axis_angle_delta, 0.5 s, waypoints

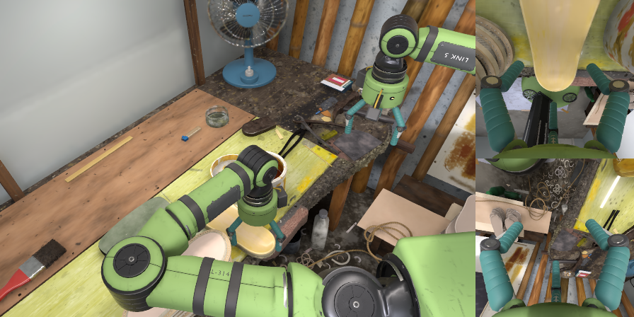R 476 26 201, 0 0 -100, 0 100 0, 102. L 329 309 38, 0 0 -100, 97 -25 0, 102. Camera -149 359 754, 72 -2 -70, -7 -100 -5

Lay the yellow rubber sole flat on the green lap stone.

right position: 0.0 0.0 0.0
left position: 0.0 0.1 -2.8; rotation: -0.23 -0.88 0.41 0.2
